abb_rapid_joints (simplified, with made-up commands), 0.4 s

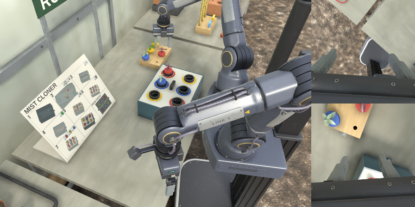R joints 57 28 35 93 -39 60 71, 416 -466 189, 0 0 -100, -98 -19 0, 62. L joints 4 -4 -19 106 -21 70 4, 321 400 325, 0 0 -100, 35 -94 0, 110. Torso joints 584. Base. Camera 312 792 1025, 7 -69 -72, -99 -13 3
T_ROB_R: MoveAbsJ [57.0,28.2,34.6,92.6,-39.4,60.2,71.2], v10, fine, tool0;
T_ROB_R: g_MoveTo 62.0;
T_ROB_L: MoveAbsJ [3.6,-4.0,-18.9,106.4,-20.9,70.5,3.6], v10, fine, tool0;
T_ROB_L: g_MoveTo 110.0;
Set_torso [583.8];
Set_base [0.0,0.0,0.0];

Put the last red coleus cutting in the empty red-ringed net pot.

T_ROB_R: MoveAbsJ [60.5,38.5,31.5,75.9,-40.2,62.5,56.5], v300, fine, tool0;
T_ROB_L: MoveAbsJ [3.6,-4.0,-18.9,106.4,-21.0,70.5,3.6], v10, fine, tool0;
Set_base [0.1,0.0,0.0];
